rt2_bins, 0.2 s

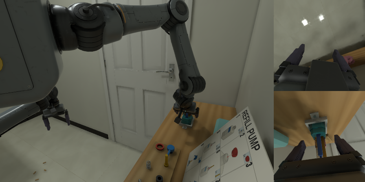R 98 -708 77, 41 -54 -73, 79 62 -1, 94. L 392 -24 31, 0 0 -100, 0 -100 0, 94. Base. Camera -414 -210 479, 87 -34 -36, -39 -92 -5

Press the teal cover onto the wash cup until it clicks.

0 124 133 136 128 130 130 1 128 128 128 128 128 128 0 128 128 128
